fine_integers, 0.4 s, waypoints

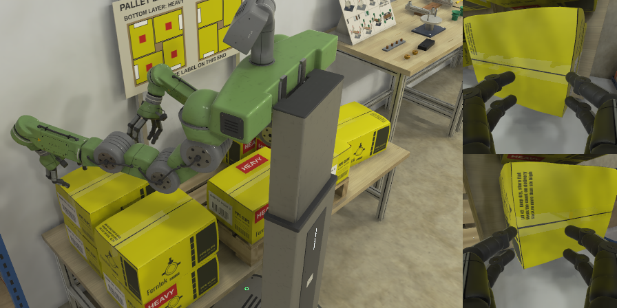R 573 -60 436, 11 40 -91, 22 88 42, 62, tips 18 -37 148, 18 41 147, -18 41 147, -18 -45 147. L 644 227 435, -11 -41 -91, 22 88 -42, 66, tips 20 41 147, 18 -41 146, -18 -41 146, -18 45 146. Base. Camera -551 1080 1529, 43 -68 -60, -84 -54 0
57272,-6038,43590,3691,29920,6550,6214,1832,-3731,14760,1842,4083,14662,-1842,4117,14664,-1842,-4517,14675,64403,22692,43459,-3699,-29882,6648,6603,1958,4146,14726,1842,-4057,14642,-1842,-4103,14644,-1842,4492,14620,0,0,0

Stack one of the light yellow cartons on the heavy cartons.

57149,-6160,43661,3688,29898,6584,6194,1829,-3714,14759,1842,4054,14659,-1842,4094,14664,-1842,-4508,14694,64291,22572,43582,-3709,-29905,6611,6591,1947,4178,14761,1842,-4008,14587,-1842,-4158,14645,-1842,4407,14621,1515,1015,-7
